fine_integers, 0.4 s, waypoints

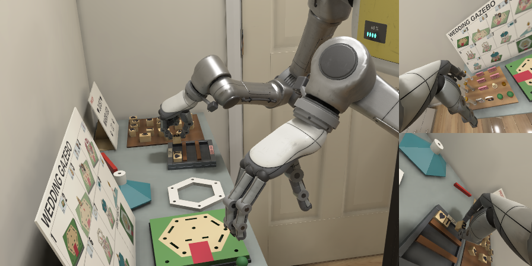R 454 -450 76, -13 -34 -93, 93 -37 0, 10, tips 16 32 134, 17 67 135, 7 48 68, -12 47 60. L 552 201 217, 0 0 -100, -100 0 0, 104, tips 9 10 133, 25 -112 135, 6 -113 135, -11 -113 131. Base. Camera 866 688 596, -36 -84 -39, -91 41 -5
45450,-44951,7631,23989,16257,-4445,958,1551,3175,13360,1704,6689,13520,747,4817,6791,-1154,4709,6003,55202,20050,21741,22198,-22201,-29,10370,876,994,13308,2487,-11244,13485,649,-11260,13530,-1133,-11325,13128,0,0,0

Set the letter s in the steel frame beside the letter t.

45544,-44282,6610,24042,16275,-4505,0,1650,4271,13061,1786,5672,13204,741,4792,6793,-1158,4716,6005,55195,20017,21754,22201,-22205,-10,10370,877,994,13308,2487,-11244,13485,649,-11260,13530,-1133,-11325,13128,-1,4,-1
